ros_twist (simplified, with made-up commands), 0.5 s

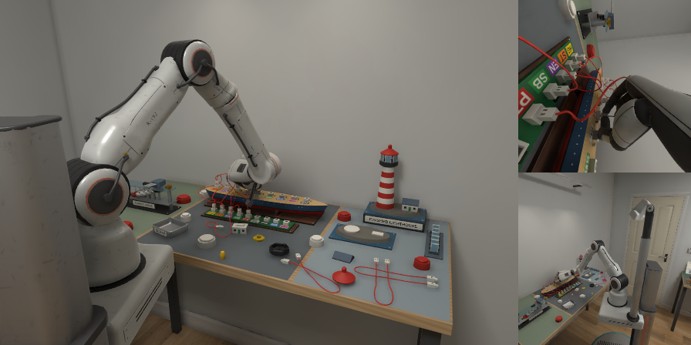R 733 -221 76, 76 -17 -63, 39 89 23, 0, tips 22 54 154, 26 80 157, 9 63 91, -14 60 81, -31 58 73. Base. Camera -574 -410 534, 95 11 -29, 11 -99 -2

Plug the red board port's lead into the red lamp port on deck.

twist: {linear: {x: 0.003, y: 0.000, z: 0.012}, angular: {x: -0.10, y: 0.09, z: 0.05}}
gripper: {position: 0.009}
thumb: {thumb_x: -0.003, thumb_y: -0.040, thumb_z: 0.015}
index: {index_x: -0.008, index_y: 0.041, index_z: 0.015}
middle: {middle_x: 0.000, middle_y: -0.001, middle_z: 0.020}
ring: {ring_x: 0.000, ring_y: -0.001, ring_z: 0.014}
little: {little_x: 0.001, little_y: -0.004, little_z: 0.014}
cmd_vel: {linear: {x: 0.000, y: 0.000}, angular: {z: 0.000}}
